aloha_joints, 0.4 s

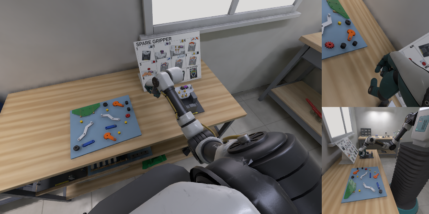R joints 19 16 95 29 -74 -18, 541 -284 887, 5 2 -100, 94 34 5, 8, tips 17 29 106, 18 60 107, 6 43 73, -10 40 65, -21 39 59. Torso joints 400. Base. Head -31 53. Camera 60 -43 1494, 51 -31 -80, -52 -85 0
[0.327, 0.281, 1.656, 0.500, -1.299, -0.309, 0.08, 0.017, 0.029, 0.106, 0.018, 0.060, 0.107, 0.006, 0.043, 0.073, -0.010, 0.040, 0.065, -0.021, 0.039, 0.059, 0.400, 0.000, 0.000, 0.000, -0.548, 0.922]

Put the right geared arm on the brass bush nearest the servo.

[0.408, 0.146, 1.540, 0.441, -1.302, -0.440, 0.03, 0.017, 0.032, 0.106, 0.018, 0.060, 0.107, 0.007, 0.043, 0.073, -0.010, 0.040, 0.065, -0.021, 0.039, 0.059, 0.400, 0.000, 0.000, 0.000, -0.547, 0.922]
